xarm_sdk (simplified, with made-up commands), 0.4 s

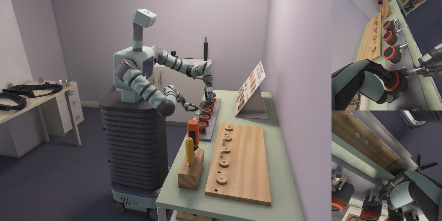R 417 13 45, 100 2 -9, -9 34 -94, 2, tips 13 31 104, 20 43 105, 5 47 105. L 483 49 94, -7 14 -99, -50 85 16, 30, tips 13 -18 104, 20 -61 105, 5 -61 105. Base. Camera 676 -1412 661, -29 87 -40, 96 29 -5
right.set_servo_cartesian([416.9, 13.4, 45.2, -95.7, 19.9, -91.0])
right.set_gripper_position(16)
right.move_thumb(12.9, 30.5, 103.9)
right.move_index(19.6, 42.6, 105.3)
right.move_middle(5.1, 46.7, 105.3)
left.set_servo_cartesian([482.9, 49.3, 93.8, 171.1, 0.3, -149.9])
left.set_gripper_position(321)
left.move_thumb(12.9, -17.7, 104.5)
left.move_index(19.8, -60.8, 105.4)
left.move_middle(4.8, -60.7, 104.7)
base.move(0.0, 0.0, 0.0)

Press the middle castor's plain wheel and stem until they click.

right.set_servo_cartesian([420.7, 13.1, 44.6, -95.7, 19.9, -91.0])
right.set_gripper_position(0)
right.move_thumb(13.8, 39.1, 101.3)
right.move_index(18.4, 38.5, 103.7)
right.move_middle(5.0, 40.9, 102.3)
left.set_servo_cartesian([483.0, 49.2, 91.0, 171.0, 0.2, -149.9])
left.set_gripper_position(322)
left.move_thumb(13.0, -17.6, 104.5)
base.move(0.1, -0.1, 0.0)
